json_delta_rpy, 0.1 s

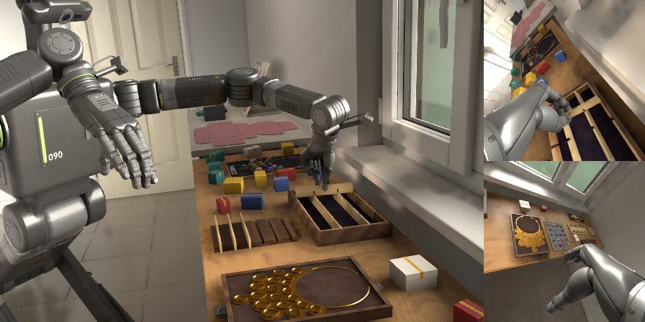R 486 -131 257, 0 0 -100, 100 0 0, 96, tips 15 -12 123, 21 106 124, 4 106 125, -13 107 122, -28 104 102. L 545 440 57, 8 -13 -99, 74 -66 15, 0, tips 15 -40 124, 24 -53 125, 6 -54 125, -10 -43 56, -22 -42 51. Base. Camera 1087 -566 466, -60 75 -28, 79 61 -8

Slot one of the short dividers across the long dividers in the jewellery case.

{"left": {"position": {"x": 1.0, "y": -0.6, "z": -0.3}, "rotation": {"roll": 0.5, "pitch": -0.7, "yaw": -0.4}}}
